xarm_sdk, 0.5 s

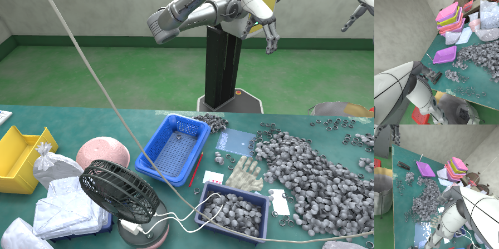R 421 -445 1146, 0 0 -100, 100 0 0, 104, tips 9 -10 133, 25 112 135, 7 113 135, -11 113 131. L 621 -91 1122, 0 0 -100, -100 0 0, 104, tips 9 10 133, 25 -112 135, 6 -113 135, -11 -113 131. Camera 857 -1126 1559, -53 42 -73, 65 76 -3
right.set_servo_cartesian([420.7, -445.1, 1146.2, -179.9, -0.1, 90.0])
right.set_gripper_position(850)
right.move_thumb(8.8, -9.9, 133.1)
right.move_index(24.9, 112.2, 134.9)
right.move_middle(6.5, 112.7, 135.4)
right.move_ring(-11.4, 113.0, 131.4)
left.set_servo_cartesian([620.7, -90.7, 1121.6, 180.0, 0.1, -90.0])
left.set_gripper_position(850)
left.move_thumb(8.8, 9.9, 133.1)
left.move_index(24.9, -112.5, 134.8)
left.move_middle(6.5, -112.6, 135.3)
left.move_ring(-11.4, -113.2, 131.3)

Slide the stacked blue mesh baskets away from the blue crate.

right.set_servo_cartesian([422.9, -461.6, 1134.8, -179.8, -0.1, 82.6])
right.set_gripper_position(722)
right.move_thumb(10.8, 0.5, 133.2)
right.move_index(24.9, 101.7, 135.1)
right.move_middle(6.5, 101.9, 135.3)
right.move_ring(-11.4, 102.2, 131.4)
left.set_servo_cartesian([620.3, -90.9, 1121.6, 180.0, 0.1, -90.0])
